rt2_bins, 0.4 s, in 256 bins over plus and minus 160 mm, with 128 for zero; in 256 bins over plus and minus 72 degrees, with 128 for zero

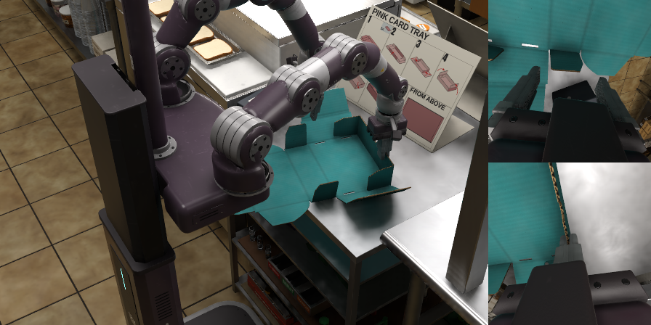R 567 -67 64, -1 1 -100, 97 -26 -1, 2. L 433 163 108, -20 5 -98, -95 25 20, 91. Base. Camera -469 -1185 1287, 36 68 -64, 86 -50 -4

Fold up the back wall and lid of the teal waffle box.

0 128 128 128 128 128 128 255 126 128 87 128 125 128 9 128 128 128
